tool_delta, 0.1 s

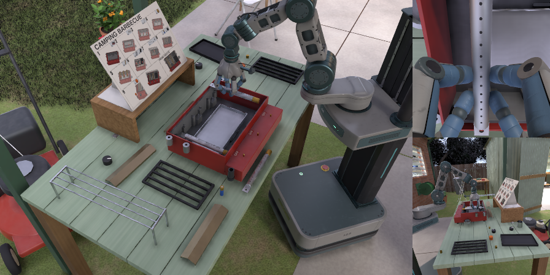R 92 1015 1271, 0 100 1, -97 1 -25, 30, tips 0 -24 156, 24 0 156, 0 24 156, -24 0 156. Base. Camera 1167, -1 72 69, 100 1 0

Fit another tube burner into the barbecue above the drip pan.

R501500526500501500485t500521489i467500480m500467480r533500480 B500500500
